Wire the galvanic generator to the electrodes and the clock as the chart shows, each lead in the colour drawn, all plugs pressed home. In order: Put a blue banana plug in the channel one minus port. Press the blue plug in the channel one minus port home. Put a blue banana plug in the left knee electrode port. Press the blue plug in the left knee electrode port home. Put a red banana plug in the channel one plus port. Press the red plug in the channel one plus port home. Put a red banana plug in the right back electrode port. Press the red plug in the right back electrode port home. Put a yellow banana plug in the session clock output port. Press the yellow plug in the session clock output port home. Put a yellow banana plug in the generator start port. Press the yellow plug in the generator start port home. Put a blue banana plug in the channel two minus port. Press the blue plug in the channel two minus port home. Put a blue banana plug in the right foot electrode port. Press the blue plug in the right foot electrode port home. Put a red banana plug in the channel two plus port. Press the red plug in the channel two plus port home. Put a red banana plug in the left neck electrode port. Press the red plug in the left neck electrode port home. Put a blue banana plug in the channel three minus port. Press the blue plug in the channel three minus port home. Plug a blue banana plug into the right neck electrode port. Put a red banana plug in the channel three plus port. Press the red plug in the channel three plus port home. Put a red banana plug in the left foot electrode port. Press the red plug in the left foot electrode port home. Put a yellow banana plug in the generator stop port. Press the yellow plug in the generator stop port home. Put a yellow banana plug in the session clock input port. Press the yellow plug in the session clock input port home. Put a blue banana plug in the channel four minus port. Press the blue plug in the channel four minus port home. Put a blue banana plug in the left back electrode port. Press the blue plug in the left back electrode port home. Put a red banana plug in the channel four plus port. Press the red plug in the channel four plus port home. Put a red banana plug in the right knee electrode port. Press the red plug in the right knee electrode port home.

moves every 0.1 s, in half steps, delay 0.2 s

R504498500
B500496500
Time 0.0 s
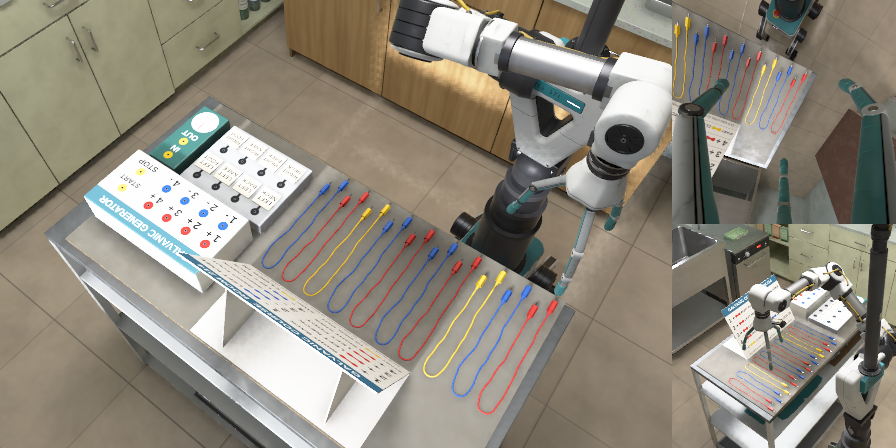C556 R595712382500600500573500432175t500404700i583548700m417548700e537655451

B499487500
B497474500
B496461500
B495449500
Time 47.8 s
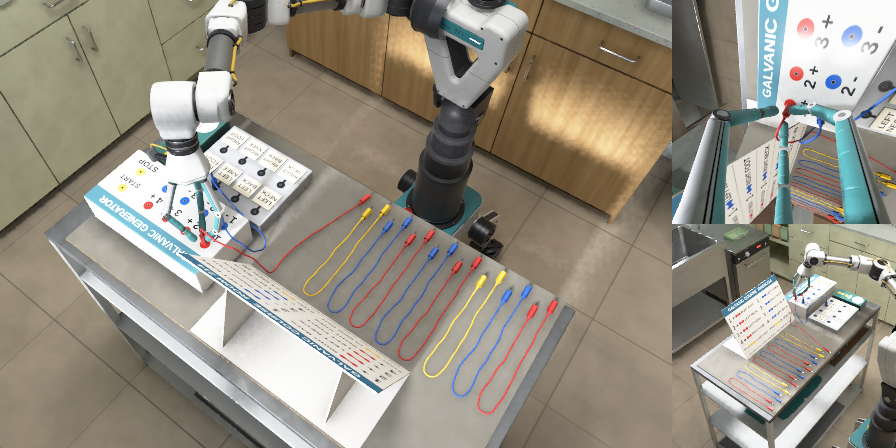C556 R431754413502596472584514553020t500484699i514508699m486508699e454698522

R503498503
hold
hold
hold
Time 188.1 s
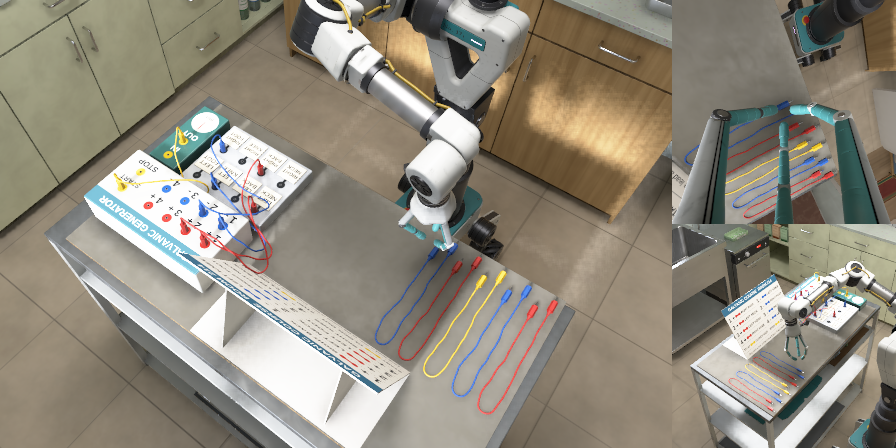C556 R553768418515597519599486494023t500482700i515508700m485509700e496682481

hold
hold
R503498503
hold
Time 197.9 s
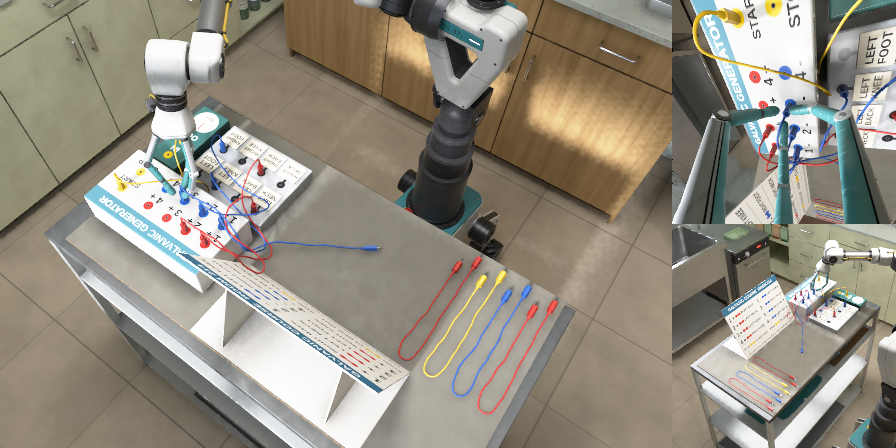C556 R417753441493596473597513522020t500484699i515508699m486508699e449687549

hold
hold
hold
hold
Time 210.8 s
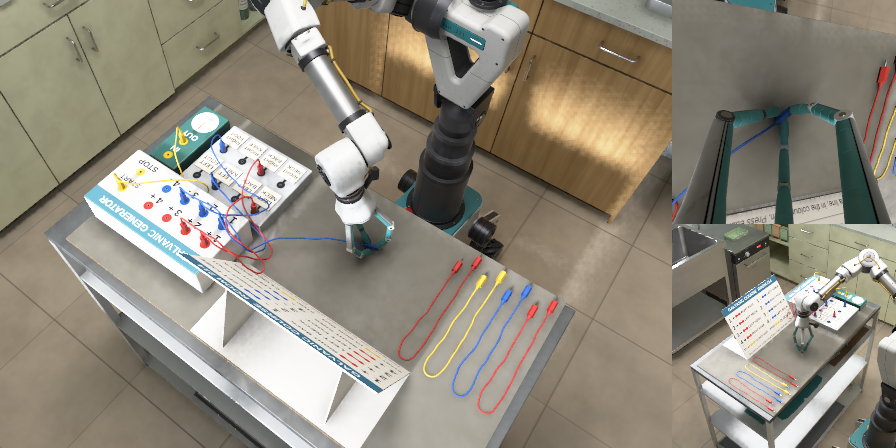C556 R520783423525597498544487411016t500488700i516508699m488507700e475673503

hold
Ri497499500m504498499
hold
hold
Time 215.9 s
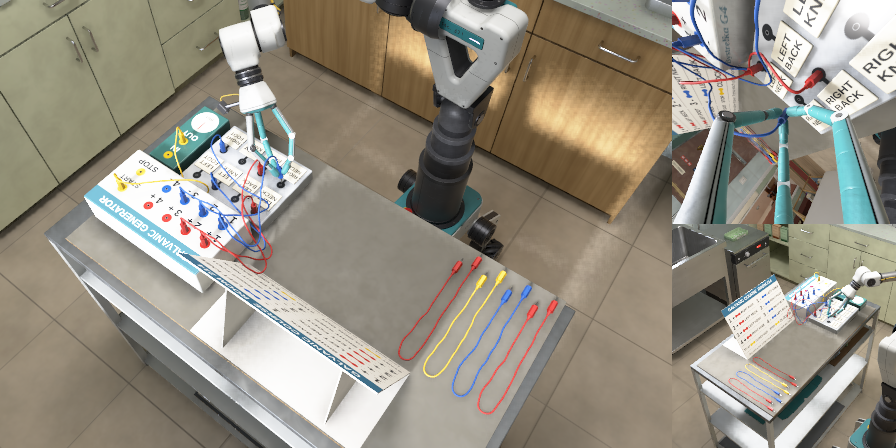C556 R468764462527575439563534570008t500491698i510505698m491505698e453706598

R508502490531500514500
R506502490533500515500
R506502491535500516500
R507502492533500515500
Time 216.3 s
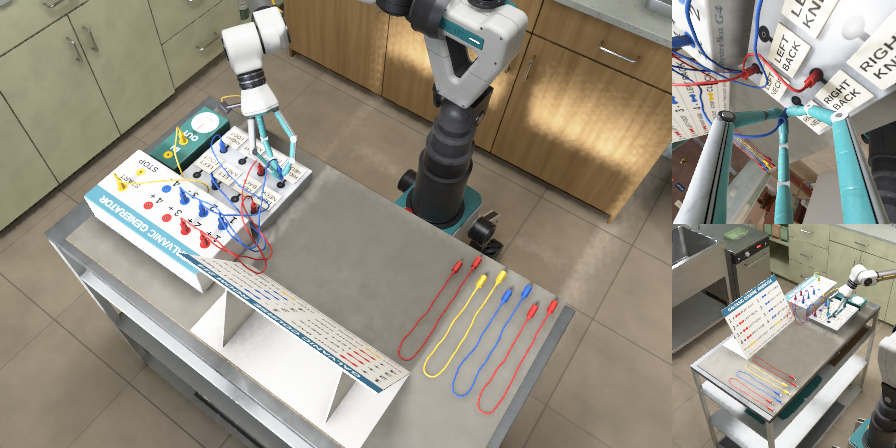C556 R468766462522585452561527575008t500491698i510505698m491505698e450702588

R507504494
R505508498511500504500
R504510501
R502508501
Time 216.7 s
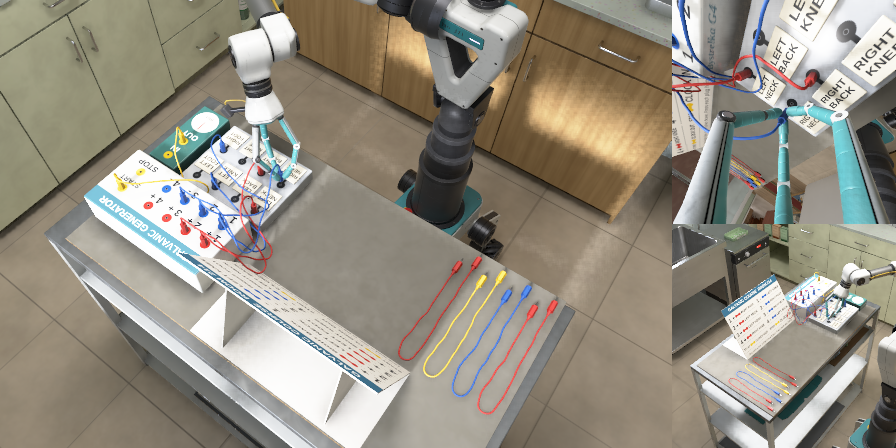C556 R469767461516592464559520578008t500491698i510505698m491505698e448697579

R503508499
R503506499
R504510501
R504516501
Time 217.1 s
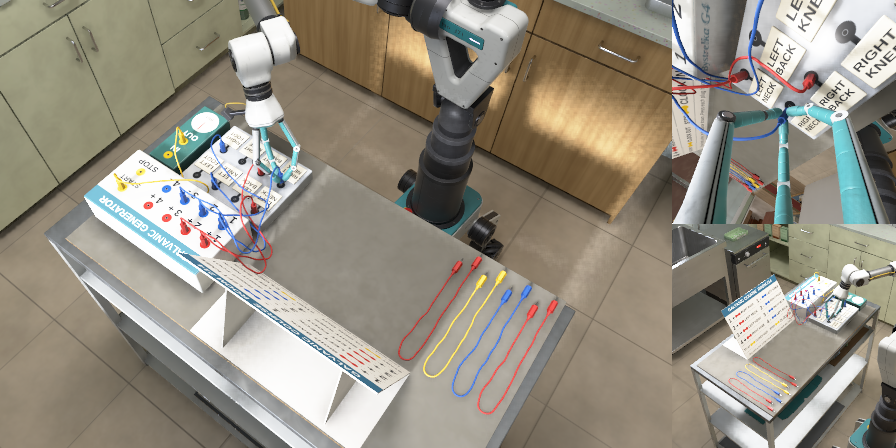C556 R468769462516592465559519578008t500491698i510505698m491505698e448698578

Rt499517494i486492494m519483490
Rt499519492i483490492m522482488
R504504500t499522491i480488491m525481486
Rt499523490i479487490m526480485
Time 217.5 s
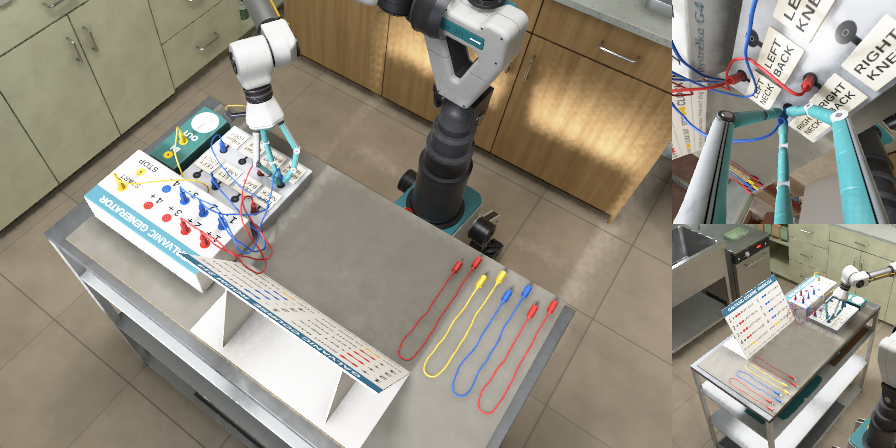C556 R468771462516592465559520578008t500490698i510504697m491504698e448699578

Rt499523491
R504504500t499522491
R504510500t499521491
R504516500t499521491m527480485e500504500
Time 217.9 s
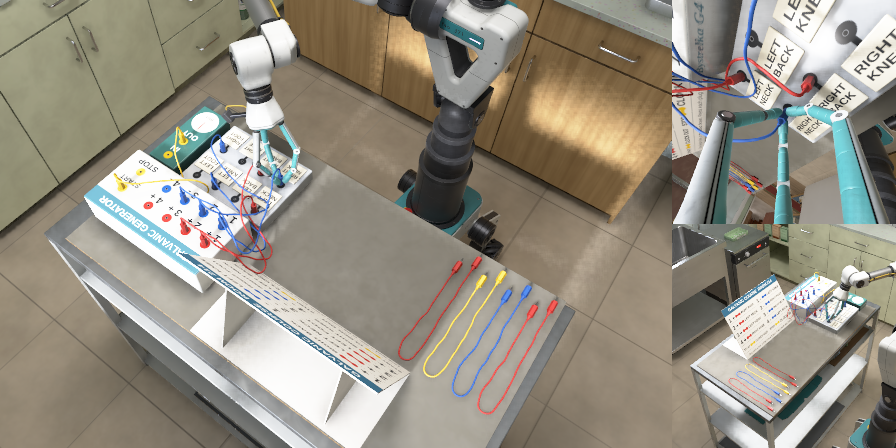C556 R468771462516592465559520578007t500491698i510504697m491504698e448699578

R504520500t499521492e500502500
Rt499517494i485491494m521485490
R504508500t500506498i495497498m507495497
R504498500t500499500i501500500m500501500
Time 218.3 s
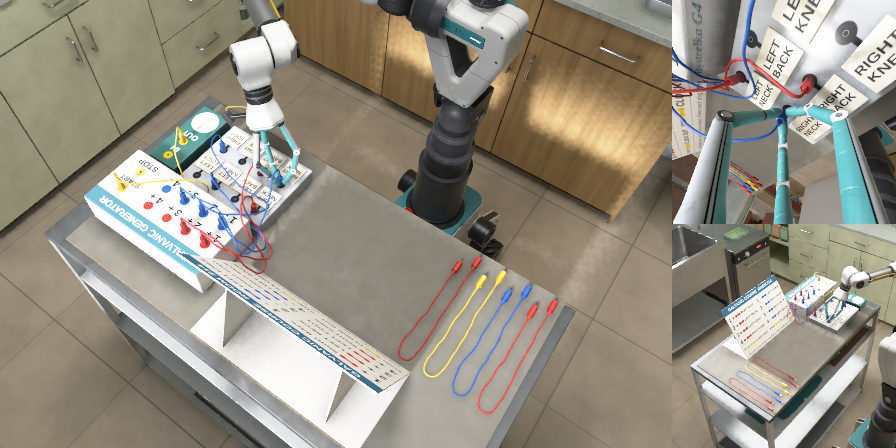C556 R468772462516592464559520578007t500490698i509504697m491503698e448699578

R504490500i501501500m499501500
R504490500502500501500t500499500i502501500m499501500
R505484498509502506500t500499500i501501500m499500500
R506476496516502509500m499500500
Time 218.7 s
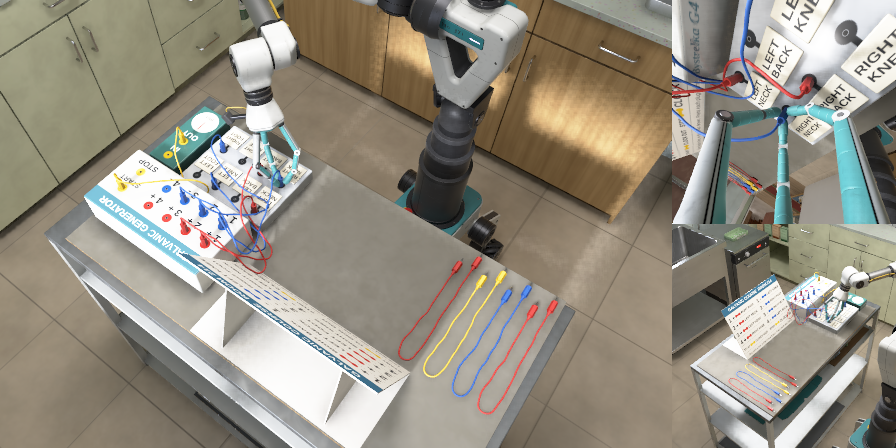C556 R468772462516592465559519578012t500488698i512505697m489505698e448698578

R507466494523502511500
R505462493526502510500i499499500
R504470495528502511500t500499500i499500501m498501500
R504482495526502510500t500497501i501501502m498503501
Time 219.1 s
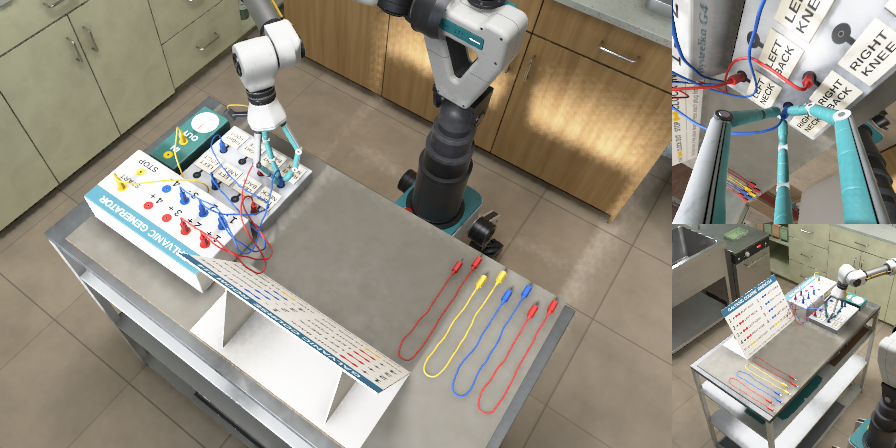C556 R468768462512596474559514579013t500487698i512506697m488505698e448695572

R505492498518500509500t500497501i502502502m498503501
Rt500497501i502502501m498502501
Ri502502500
R502498501m499501500
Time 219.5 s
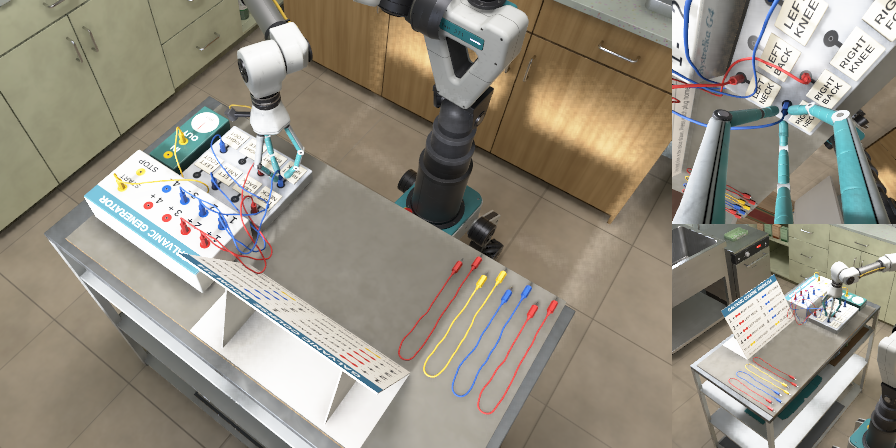C556 R468766462506599487559507580019t500484699i513507699m486508699e448688561

Ri501501500
hold
hold
hold
hold
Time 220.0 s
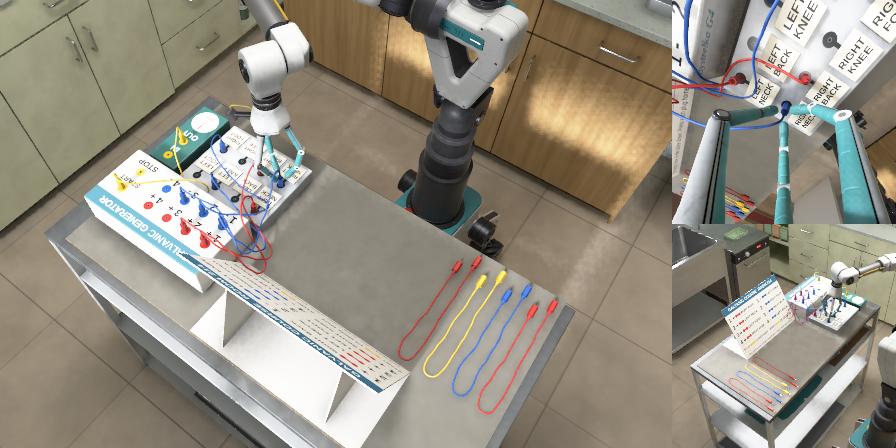C556 R468766462506599487559507580021t500483700i515508699m485508699e448688561

hold
R504500500t500504500i497498500m504498500
R506502500t500505500
Rt500505500i497498500m504498500
Rt500505500i497498500m504498500
Rt500505500i497498500m504498500
Rt500505500i497498500m504498500
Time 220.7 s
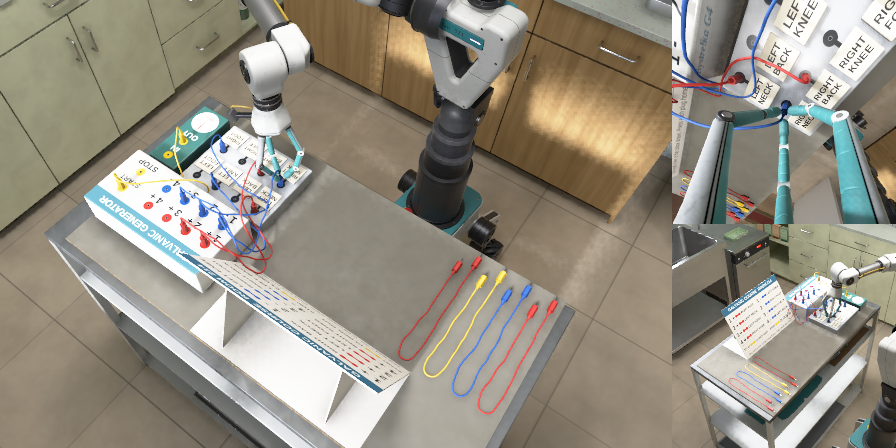C556 R469766462506599487559507580012t500489700i512507699m489506699e448688561

Rt500500499i496498500m504498500
Rt500499499m504498500
Rt500499500i500501500m500499500
Rt500506499i496498498m504497498
Rt500509498i492496497m508495496
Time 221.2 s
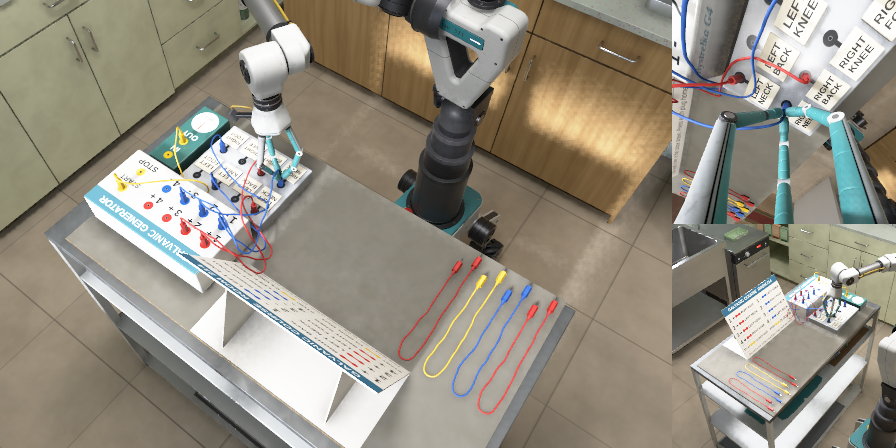C556 R469766462506599487559507580004t500491699i508504699m494504700e448688561

Rt500506498i495497498m506497497
R502506501i495497498m505497498
R500516500
R499526502e498508499
R501532503t500506498i494496498m506496497
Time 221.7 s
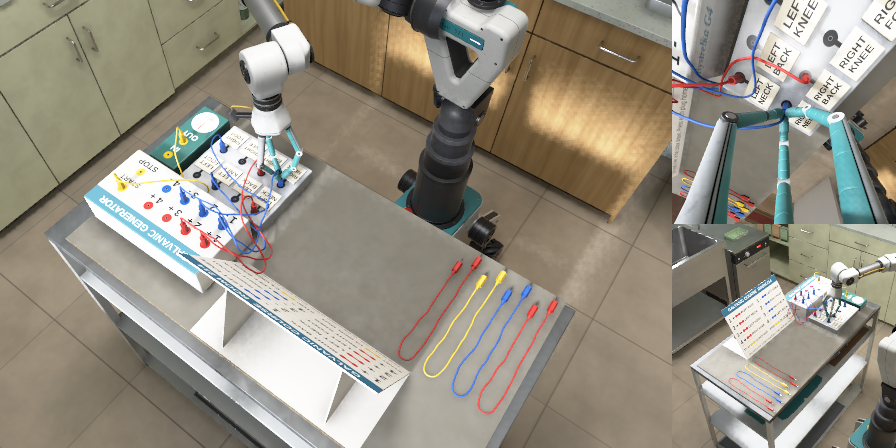C556 R469766462505599487559507580002t500493699i507505699m494503699e448689561

R501528503i494496499m508496497
Rt500507498
Ri495496500
Rm510496497
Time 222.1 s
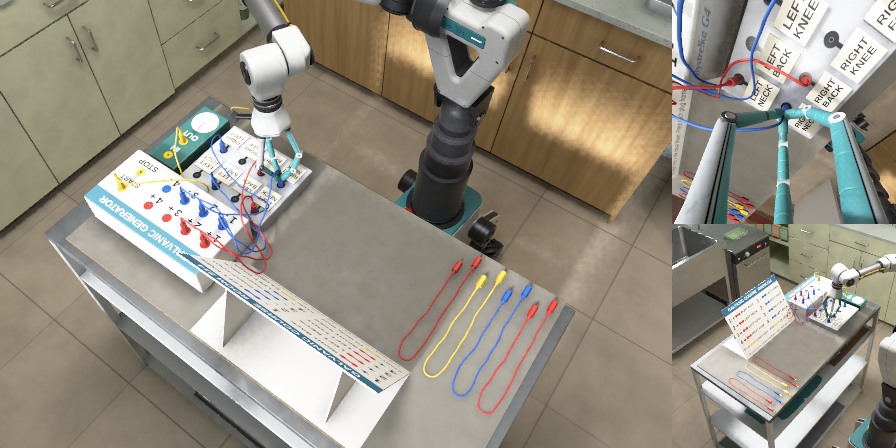C556 R468768462505599486559508580002t500492699i505504696m493503699e448689561

hold
R504522500
R504516500t500503498i499498501m506499498
R504508500t500496500i505502503m498503500
R504502500t500491501i510505504m493506501
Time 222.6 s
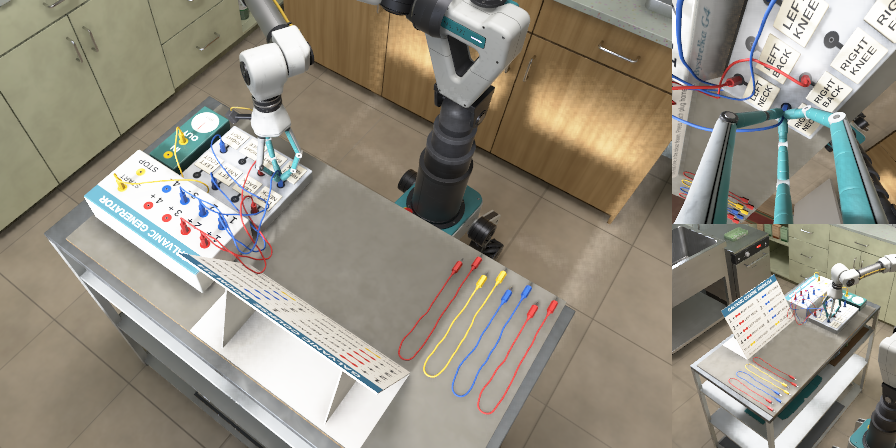C556 R468768462505599487559508580002t500492699i505504696m492503699e448689561

R504498500t500491501i511506504m492506501
R504496500i513507505
R504490500i507503502m498501500
R504468500500500500500i501500500
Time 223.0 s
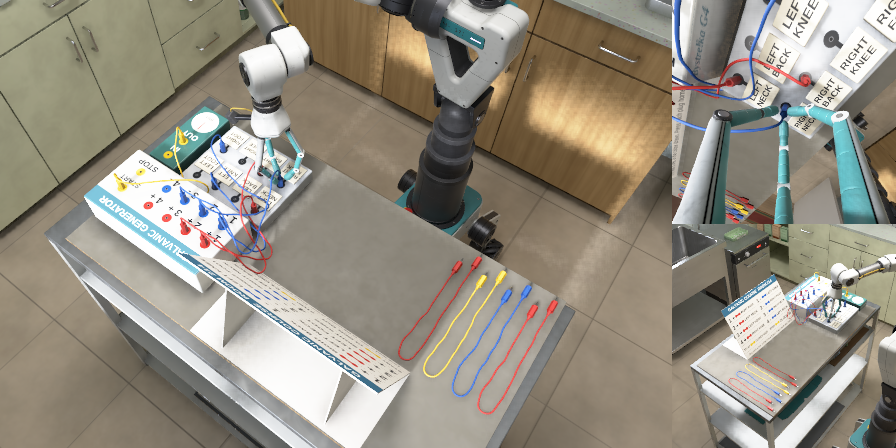C556 R468768462506599488559507580020t500483700i513508699m485508699e448689561

R504444500i498499499
R504416500503504499500
R508396497503508499500e514456497
R522382489506516496500e521440480
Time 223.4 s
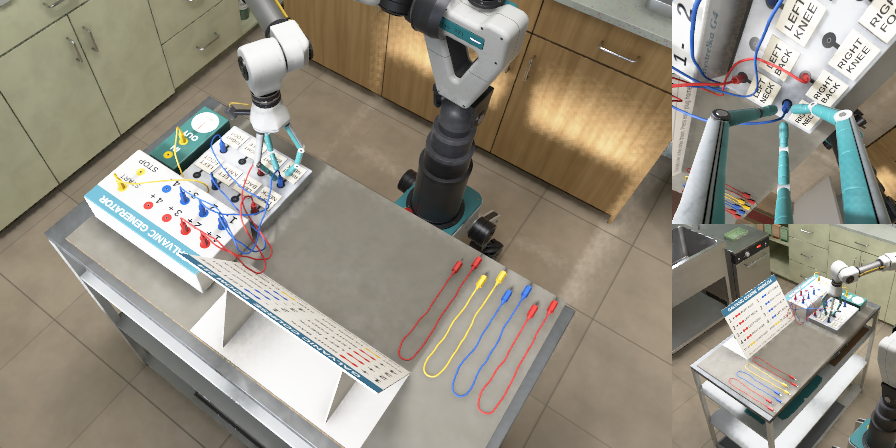C556 R468762462506599487559507580023t500482700i516509700m484509699e449687561

R541382478509522495500
R571402462510526496500
R593430449512528496500e533442416
R612460439512528496500e538448405
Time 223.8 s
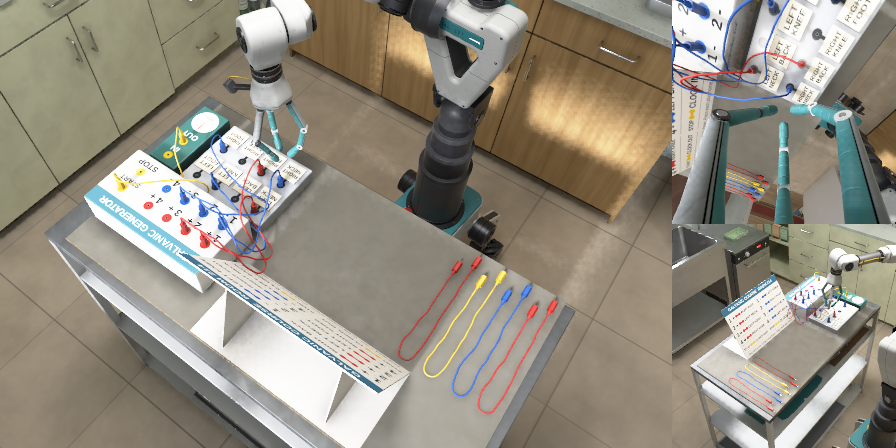C556 R474741459507599491569502573023t500482700i515509699m484509699e453675555

R618482435513528494500e541456402
R623494435512530496500e546462400
R621498434512530496500e551468400
R623500435512530496500e555474399
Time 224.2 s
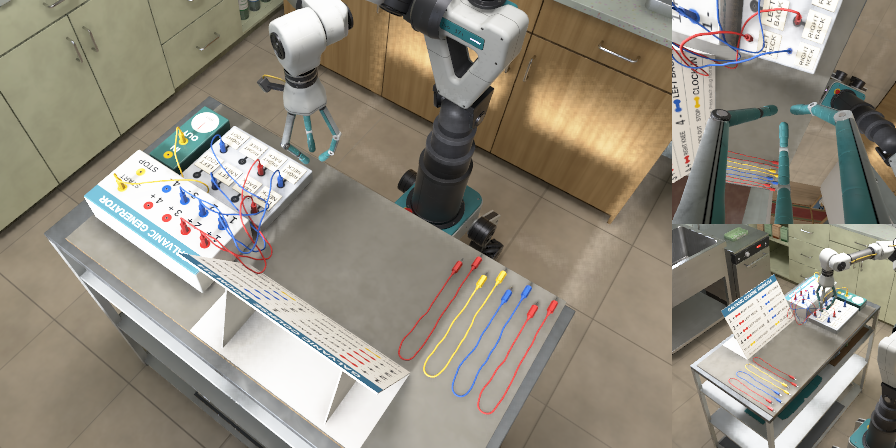C556 R491736449508600497579496562023t500482700i515509699m484509699e459668542

R621502434510528496500e560480399
R621510434510528497500e565484401
R620518436510528497500e570490401
R619530438512528498500e573498402
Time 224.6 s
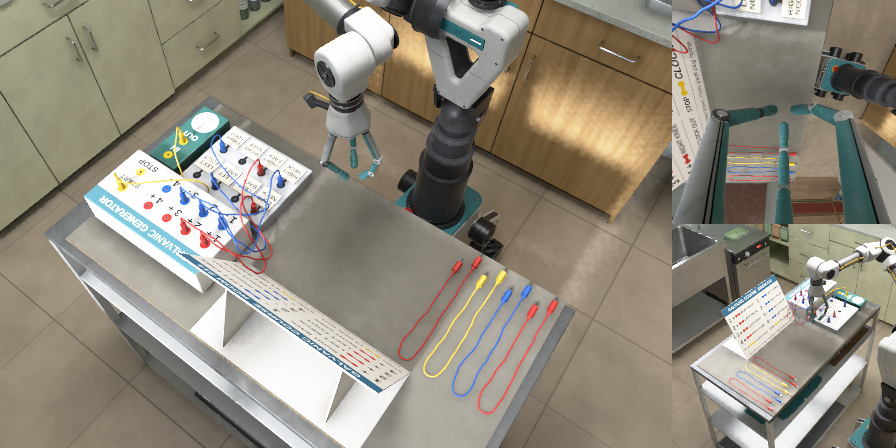C556 R512736438510599502588490546023t500482700i515509699m484509699e469662523

R615540438512528498500e575508403
R612552439511528500500e576518406
R610558440511530500500e577526408
R609562442511530500500e581534410
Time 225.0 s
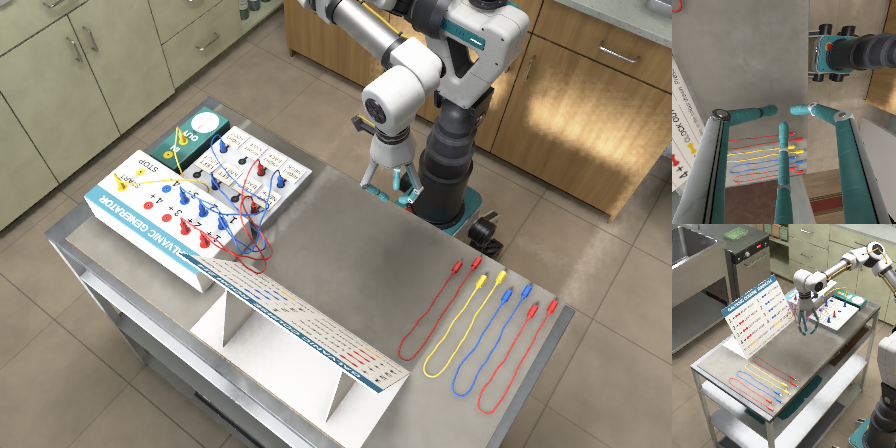C556 R532742427511599508595487529023t500482700i515509699m484509699e482660505

R607562441511528500500e587540412
R604568444513528501500e589548417
R599574447513528501500
R588588453512528503500e567582430
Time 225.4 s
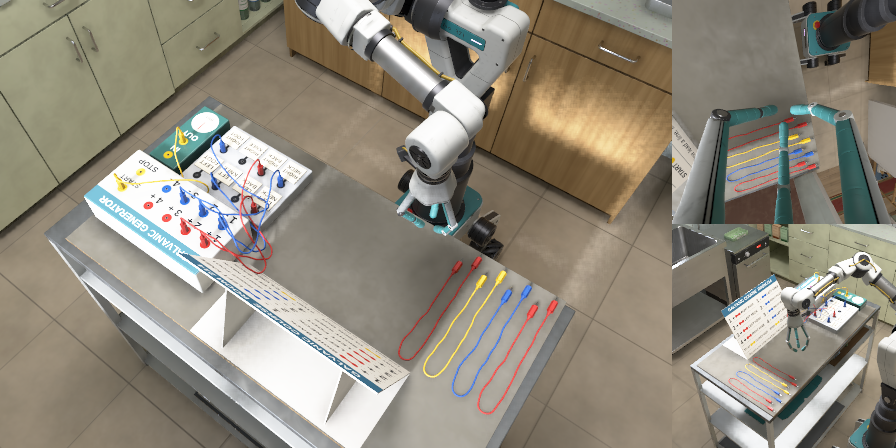C556 R551753417513598513598486511023t500482700i515509699m484509699e497665489

R572596460510526502500e548602433
R549598474508522501500
R527588485506518500500e511582468
R512558496
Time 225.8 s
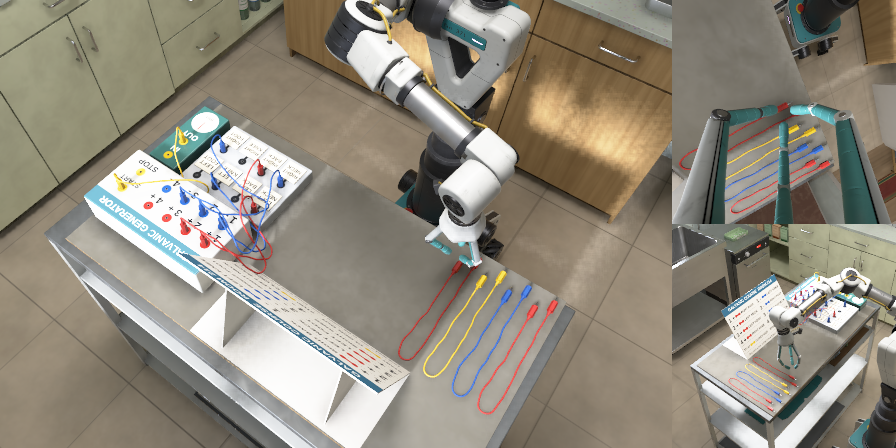C556 R567771409515597520599486492023t500482700i515509699m484509699e512682474

hold
hold
hold
R499498502
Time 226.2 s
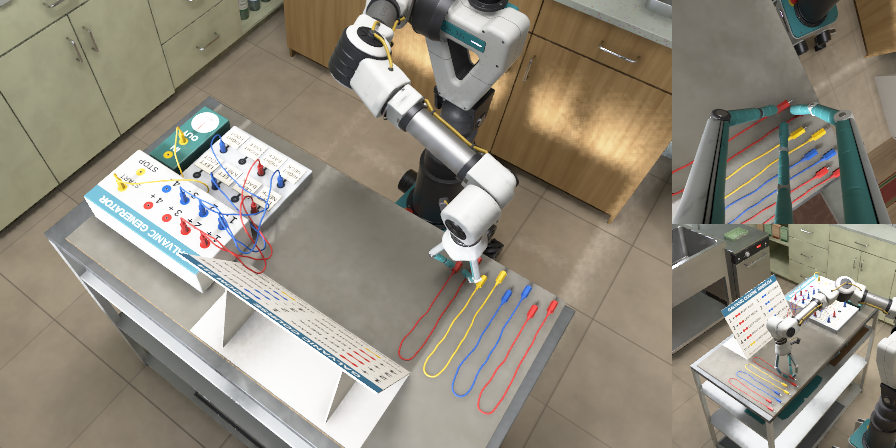C556 R568778408516597521598487487023t500482700i515509699m484509699e512689472

hold
hold
R499498504
hold
hold
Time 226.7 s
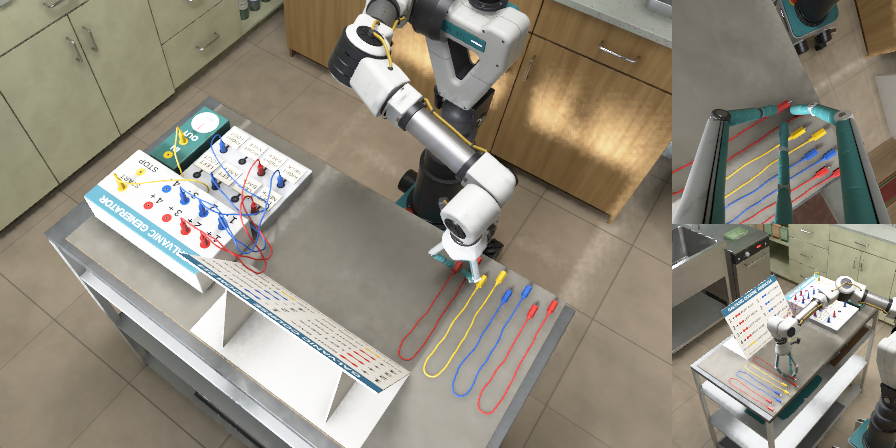C556 R568778408516597520598487488023t500482700i515509699m484509699e512688472

hold
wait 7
R503498503
hold
hold
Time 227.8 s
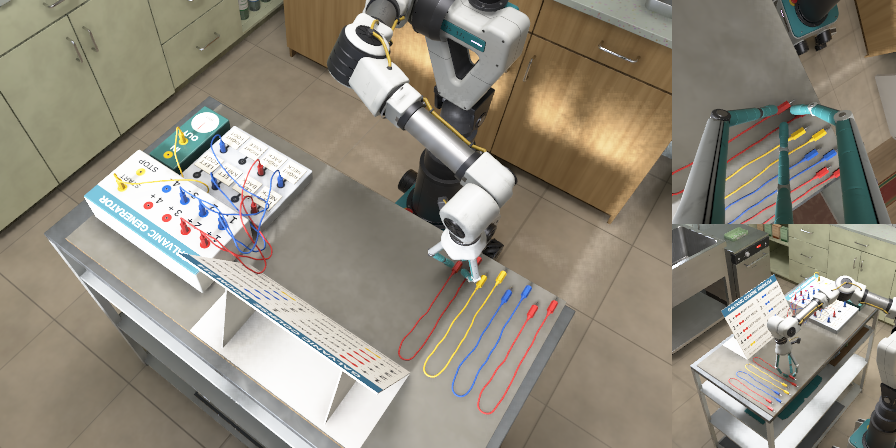C556 R568778408516597520598487488023t500482700i515509699m484509699e512688472

R502498501
hold
R501500503
R498512506500504500500
R493522508500508500500
R494526509
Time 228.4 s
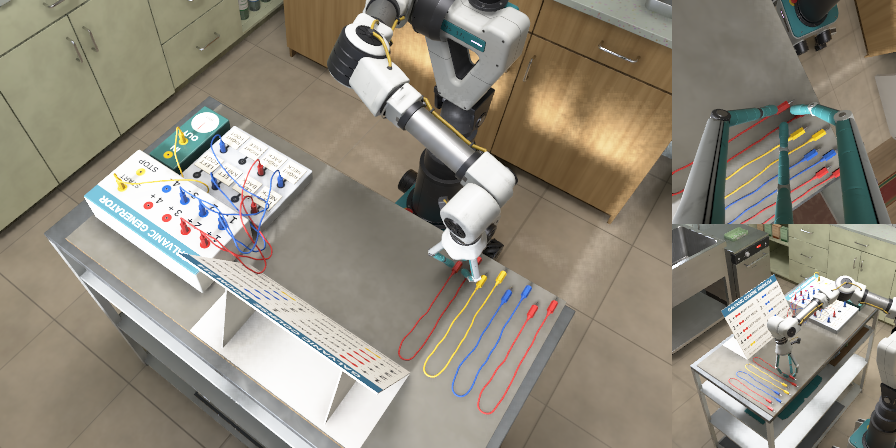C556 R568778408516597520598487488023t500482700i515509699m484509699e512688472

R498520506
R506512507
R508506507
Ri500500501
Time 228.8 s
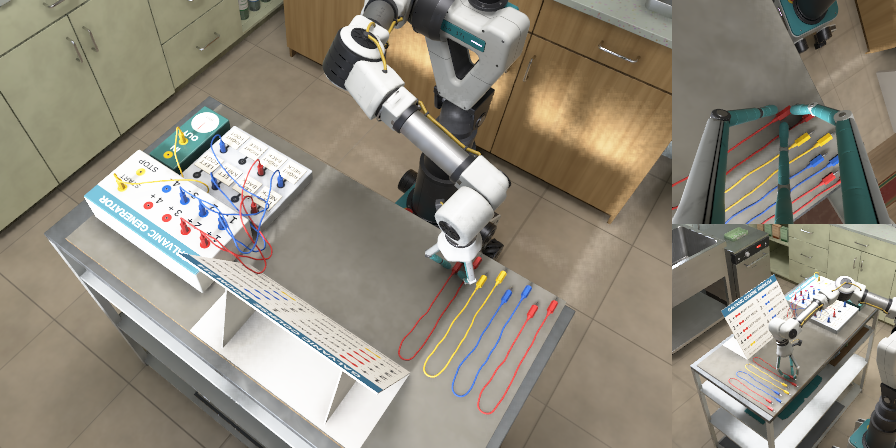C556 R567782409516597520598487484023t500482700i515509699m484509699e510690472

hold
R501502503
Rt500503500i501501501m502499500
Rt500505500m504498500
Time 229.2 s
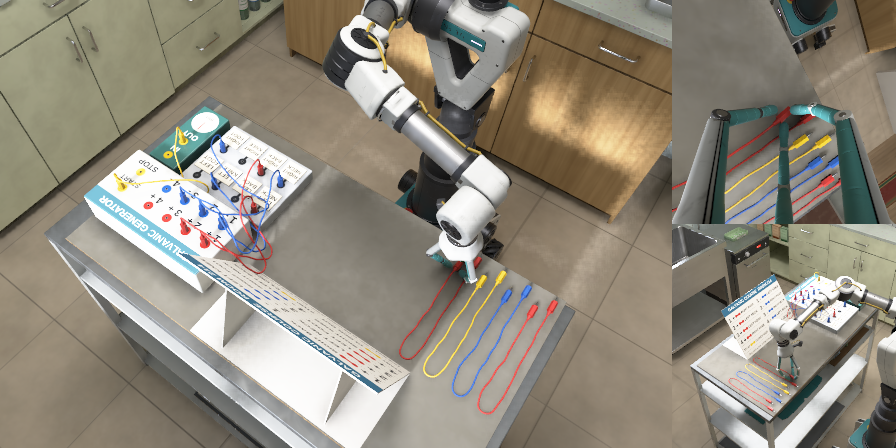C556 R568783410516597520598487484023t500482700i515509699m484509699e509690472

Rt500505500m504498500
Rt500505500m504498500
Rt500505500m504498500
Rt500501499i500499500m501499499
Rt500502498i497498499m504497498
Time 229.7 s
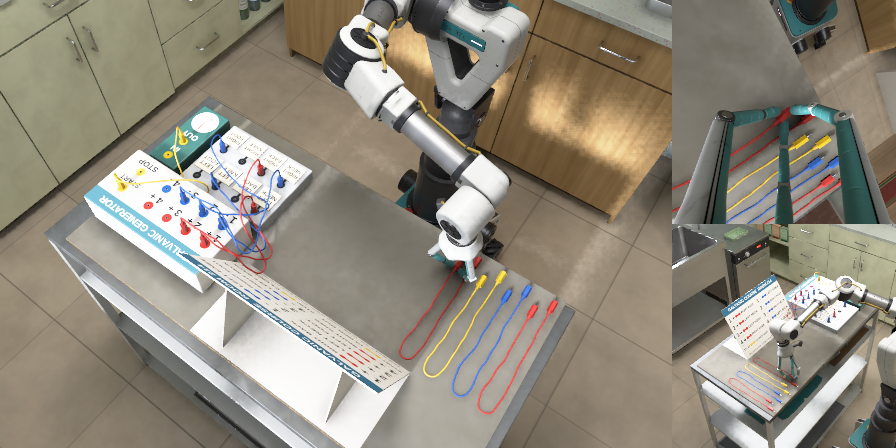C556 R568783410517597520598487484016t500488700i515509699m489507700e509690472

hold
Rt500503499m503498499
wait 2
R500482500t500507498i492495498m509495497e503484503
R497460501497500501500e497474507
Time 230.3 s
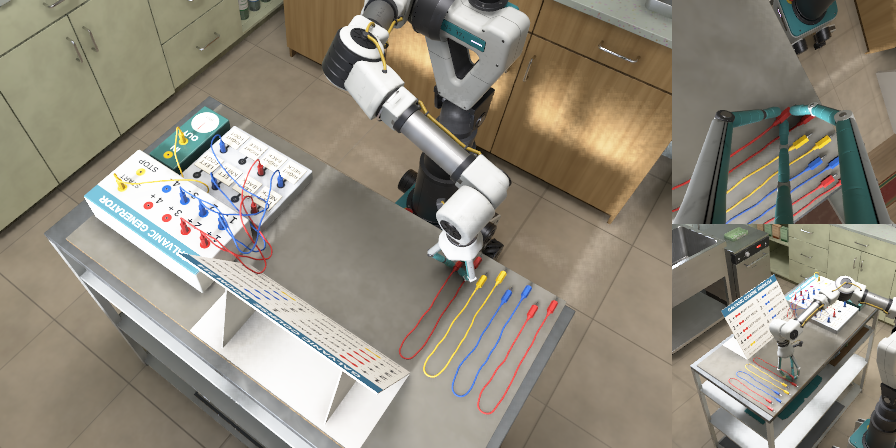C556 R568783410517597520598487484015t500488699i514509698m489507699e509690472

R488432504491496501500t500507498i492495498m510494497e484454519
R473414509487492501500t500507497i492495497m509494496
R448402512482488502500t500509497i492496497m510492495
R425398515480486501500t500510497i491495497m511491495e428438562
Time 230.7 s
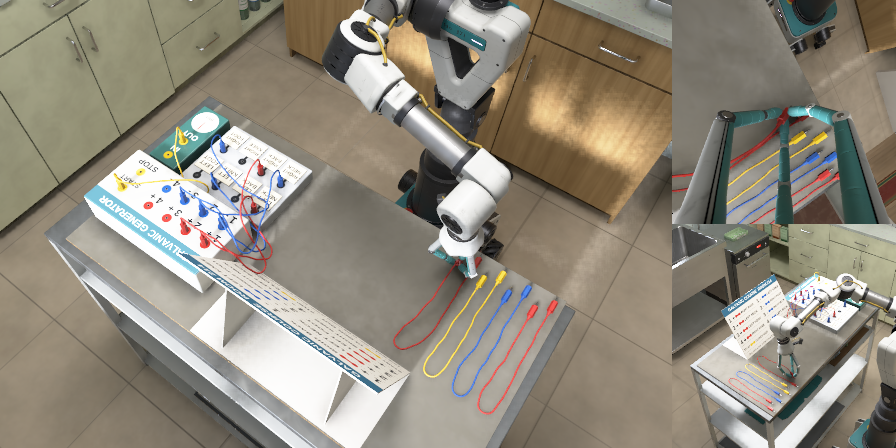C556 R567778410516597518598487485010t500490699i511506698m491506699e509686474

R404404520478486500500t500510497i490494497m513491495e417440573
R390412521478484502500t500511496i488493496m514490494
R386420521478484502500t500512496i487493495m515489493
R386424521478484502500t500513495i486492494m516488492
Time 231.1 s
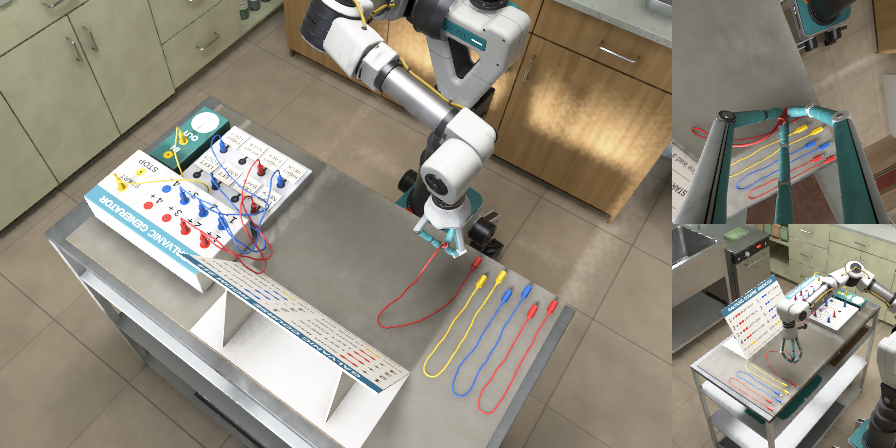C556 R553759412515599506599486495009t500491698i511506698m492506699e493672487

R384426521480486503500t500514495i485491494m518487491e423476586
R384428521479486504500t500515494i484491493m519486490e431478587
R382432520478486506500e435484588
R380440521478484506500e435496588
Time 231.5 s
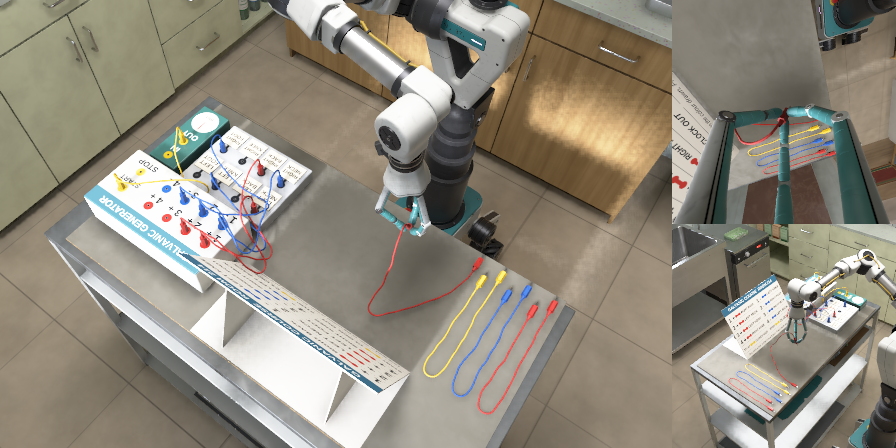C556 R532746415513599494599487506008t500491698i510506698m492506699e479667503

R375450521478484506500e433510587
R371462522478484506500e436518586
R369476521480486507500m518485491e438528585
R366486522480486507500e443532585
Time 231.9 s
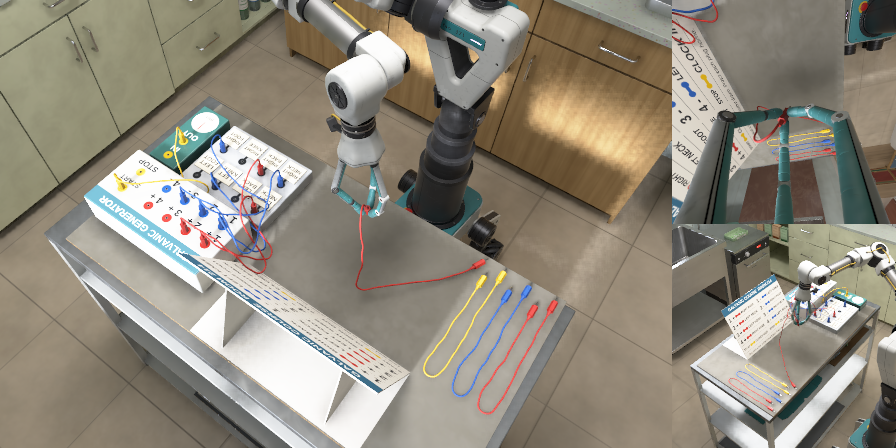C556 R513737417512598483598491516008t500491698i510506698m492506698e470667515

R366494522479486509500e446540582
R366496522477486508500e450542581
R366500522479486509500e456546579
R366500522478486511500e463542578
